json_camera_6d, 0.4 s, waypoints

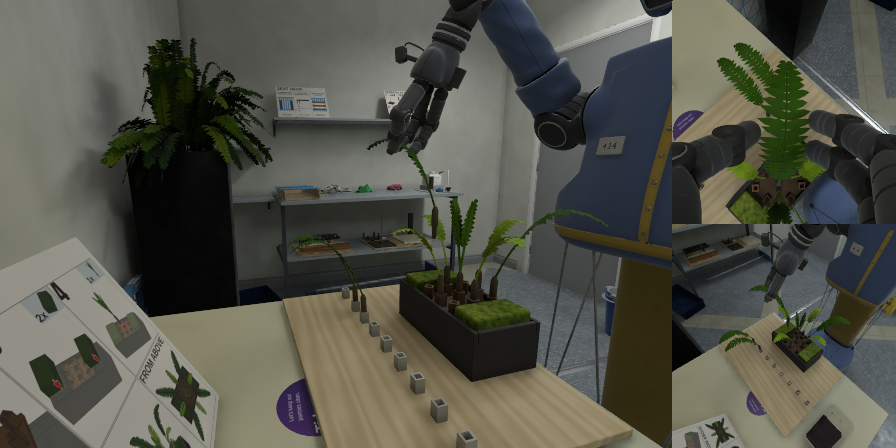R 128 -155 640, -35 84 42, 56 -17 81, 41, tips 0 -33 176, 15 31 178, -15 31 178. Base. Camera 1132, -2 -98 -19
{"arm": {"position": [0.128, -0.155, 0.640], "rotation": [-0.752, -0.517, 0.409, 0.560, -0.175, 0.810], "gripper": 0.041, "thumb": [0.000, -0.033, 0.176], "index": [0.015, 0.031, 0.178], "middle": [-0.015, 0.031, 0.178]}, "base": [0.000, 0.000, 0.000]}

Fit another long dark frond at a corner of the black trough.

{"arm": {"position": [0.178, -0.168, 0.673], "rotation": [-0.410, -0.578, 0.705, 0.897, -0.117, 0.426], "gripper": 0.026, "thumb": [0.000, -0.025, 0.174], "index": [0.015, 0.025, 0.177], "middle": [-0.015, 0.026, 0.177]}, "base": [0.000, 0.000, 0.000]}
